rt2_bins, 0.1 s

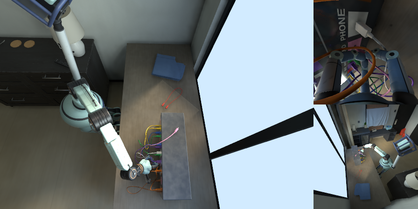R 383 -550 63, 65 16 -74, -73 39 -56, 1, tips 0 -8 130, 8 2 134, -8 2 134. Base. Camera 324 -648 1208, 13 43 -89, 98 -20 5

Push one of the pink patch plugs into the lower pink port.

0 130 128 128 128 128 128 255 128 128 128 128 128 128 128 128 128 128 128 128
